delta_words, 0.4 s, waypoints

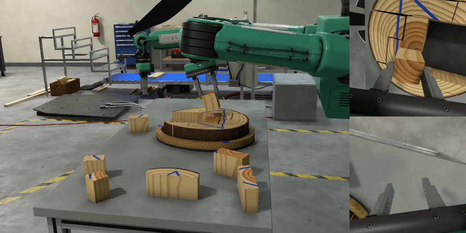R -141 333 1597, -1 100 1, -21 -1 98, 51. L 113 295 1334, 27 96 -8, -94 28 22, 47. Camera 441, -1 27 96, 100 3 0

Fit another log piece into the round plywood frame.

R left 1 L right 4 up 1 away 22 tipaway 0 close 9
